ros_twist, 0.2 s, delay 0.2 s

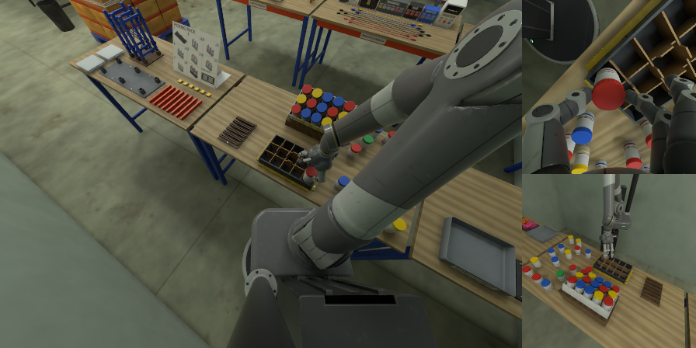R 386 -88 127, 4 1 -100, 98 21 4, 47, tips 0 -37 175, 30 94 176, 0 33 178, -30 94 176. Base. Camera 3 156 858, 45 0 -89, 0 -100 0

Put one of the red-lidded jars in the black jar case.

twist: {linear: {x: -0.002, y: 0.000, z: -0.068}, angular: {x: 0.00, y: 0.00, z: 0.00}}
gripper: {position: 0.032}
thumb: {thumb_x: 0.000, thumb_y: -0.011, thumb_z: 0.002}
index: {index_x: 0.000, index_y: 0.000, index_z: 0.000}
middle: {middle_x: 0.000, middle_y: 0.018, middle_z: 0.007}
ring: {ring_x: 0.000, ring_y: 0.000, ring_z: 0.000}
cmd_vel: {linear: {x: 0.000, y: 0.000}, angular: {z: 0.00}}
